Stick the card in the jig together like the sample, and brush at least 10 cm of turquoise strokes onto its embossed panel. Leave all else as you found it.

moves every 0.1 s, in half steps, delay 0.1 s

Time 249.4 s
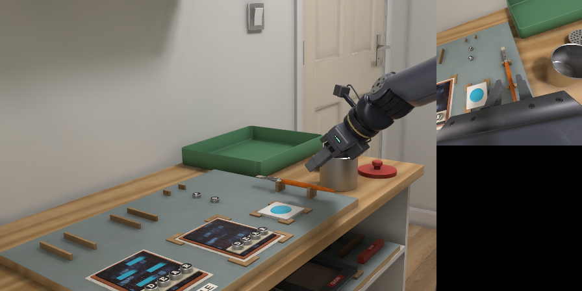C515 R547582517445569547565500576031e608500422

R467550524
R466550525500498500500
R473538521
R481526515
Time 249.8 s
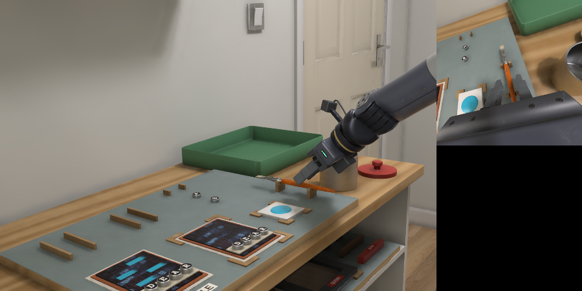C515 R541591521445570546564500577031e602499436

R490512507
hold
hold
hold
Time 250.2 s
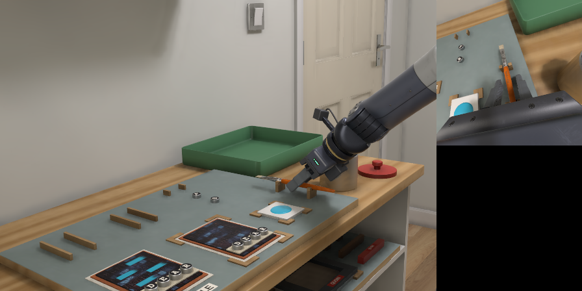C515 R539593523445569546564500577031e601499438

hold
R500500500500500500469
hold
hold
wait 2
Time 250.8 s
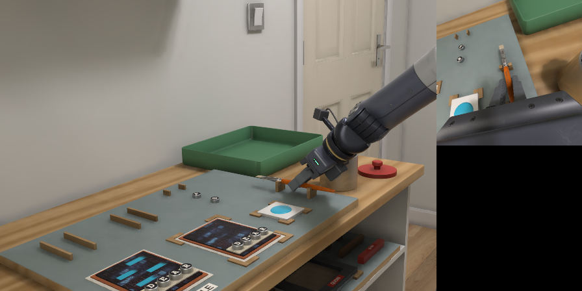C515 R539593523445569546564500577012e601499438

hold
R499486499500498500500
R499464499499496499500
R500454497498488496500
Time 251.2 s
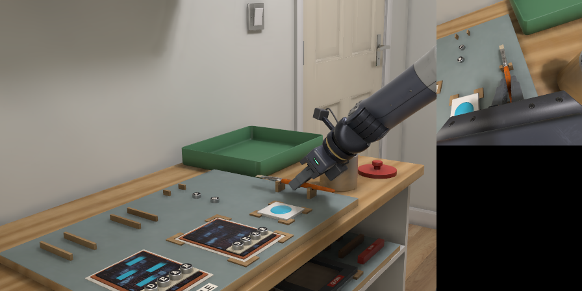C515 R539591522444570545563500577011e602499436

R498456493498476490500
R498466490497468489500
R501480490497464489500
R501490490497464489500
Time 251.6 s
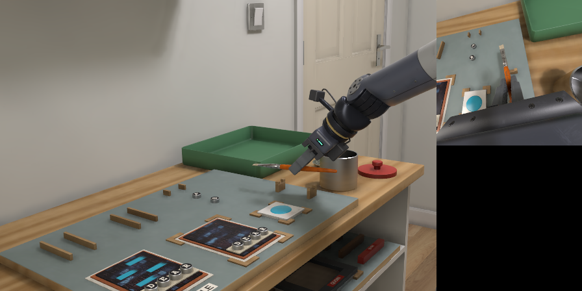C515 R539583521442574533548498588011e603499435

R500494489497464489500
R500494489495464487500
R501496490498466487500
R501496490498466487500
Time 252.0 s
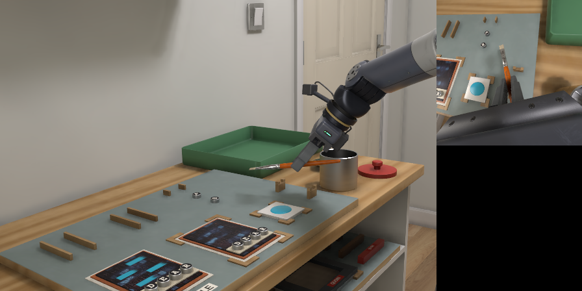C515 R539581518442580516522497597011e601499439

R501496490498464487500
R501496490500464489500
R501496490500466489500
R502496491502466489500
